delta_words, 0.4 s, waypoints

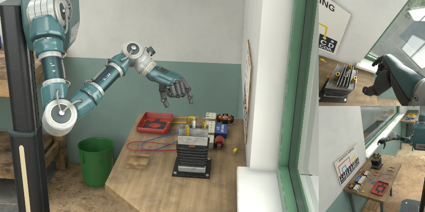R 64 556 1492, 30 95 -6, 87 -30 -39, 49, tips 15 3 124, 15 91 125, 7 44 74, -10 40 66, -22 39 60. Base. Camera 829, 0 36 93, 100 0 0

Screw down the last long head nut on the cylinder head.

R left 35 up 23 near 13 tipnear 2 ccw 5 tipright 10 open 1t500500500i500500500m500500499r500500500l500500500 B500500500
